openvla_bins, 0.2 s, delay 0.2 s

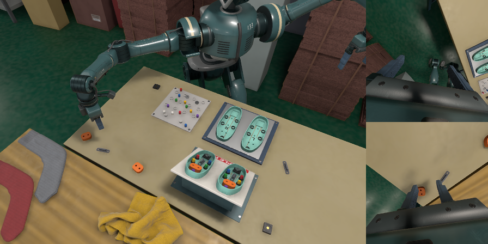R -345 0 1025, 1 63 78, 50 67 -55, 46. L 678 -234 994, 0 63 78, -96 23 -19, 110. Base. Camera 897, -1 -63 -77

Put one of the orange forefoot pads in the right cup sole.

110 138 142 127 132 133 107 128 128 128 128 128 128 255 128 128 128
